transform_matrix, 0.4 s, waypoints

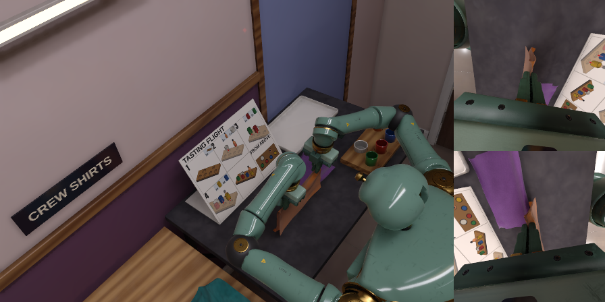R 476 -211 173, 15 0 -99, -99 0 -15, 2. L 471 -13 173, 14 0 -99, 99 -2 14, 2. Base. Camera -54 662 1276, 54 -48 -69, -74 -66 -12
right matrix: -0.003 -0.988 0.154 0.476 -1.000 0.003 0.001 -0.211 -0.001 -0.154 -0.988 0.173; gripper: 0.002
left matrix: 0.016 0.990 0.140 0.471 1.000 -0.016 -0.001 -0.013 0.002 0.140 -0.990 0.173; gripper: 0.002
base: 0.000 0.000 0.000

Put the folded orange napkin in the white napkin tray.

right matrix: -0.003 -0.988 0.155 0.476 -1.000 0.003 0.000 -0.211 0.000 -0.155 -0.988 0.173; gripper: 0.000
left matrix: 0.016 0.990 0.141 0.471 1.000 -0.016 0.002 -0.013 0.004 0.141 -0.990 0.173; gripper: 0.000
base: 0.012 -0.037 0.000
